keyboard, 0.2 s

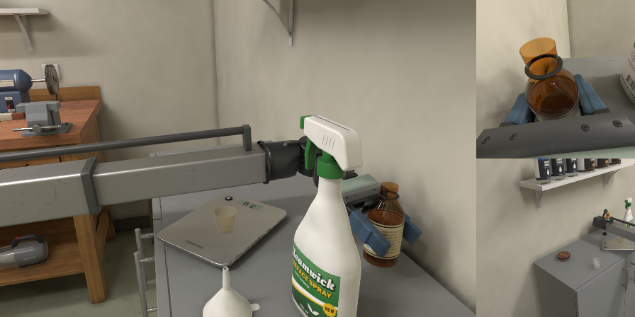R 236 311 472, 44 34 -83, -88 0 -47, 58. Camera 373, -1 34 94, 100 2 0

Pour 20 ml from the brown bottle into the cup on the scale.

> r19 x5
